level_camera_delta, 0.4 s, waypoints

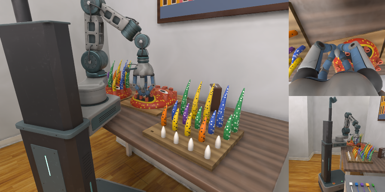R -9 276 888, 0 100 -1, 16 1 99, 12, tips 0 -15 157, 16 0 157, 0 16 157, -15 0 157. Base. Camera 1203, -1 32 95, 100 3 0

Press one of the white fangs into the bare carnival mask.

R484476623501497500489t500521487i467500478m500468478r531500478 B500500500
